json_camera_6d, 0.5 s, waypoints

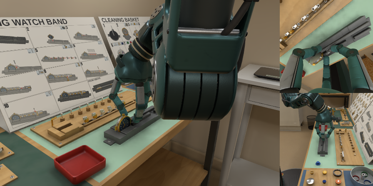R -17 52 586, -4 94 35, 98 10 -17, 30, tips 0 -23 152, 20 11 153, -20 12 153. Base. Camera 295, 3 -94 -35
{"arm": {"position": [-0.017, 0.052, 0.586], "rotation": [0.199, -0.337, 0.920, 0.979, 0.103, -0.174], "gripper": 0.030, "thumb": [0.000, -0.023, 0.152], "index": [0.020, 0.011, 0.153], "middle": [-0.020, 0.012, 0.153]}, "base": [0.000, 0.000, 0.000]}

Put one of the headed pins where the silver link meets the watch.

{"arm": {"position": [-0.027, 0.058, 0.572], "rotation": [0.203, -0.334, 0.920, 0.979, 0.106, -0.177], "gripper": 0.030, "thumb": [0.000, -0.023, 0.152], "index": [0.020, 0.011, 0.153], "middle": [-0.020, 0.011, 0.153]}, "base": [0.000, 0.000, 0.000]}
